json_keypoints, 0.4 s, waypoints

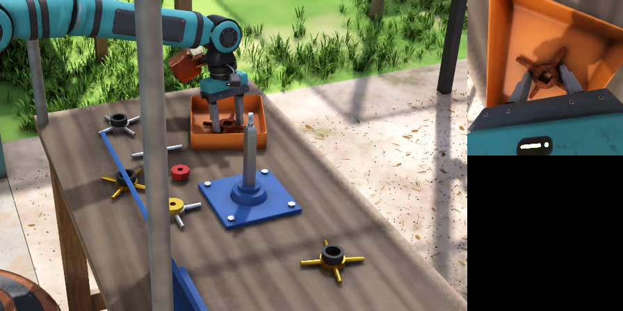R 759 10 21, 3 -18 -98, -98 -17 0, 58. Camera 103 -1528 951, 34 78 -52, 92 -40 1
{"arm": {"points": [755.5, 30.9, 139.1, 797.7, 16.6, 21.1, 721.1, 3.1, 21.0]}}

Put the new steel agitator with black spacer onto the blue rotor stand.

{"arm": {"points": [746.0, 37.7, 188.1, 787.8, 19.1, 70.5, 710.7, 8.7, 70.4]}}
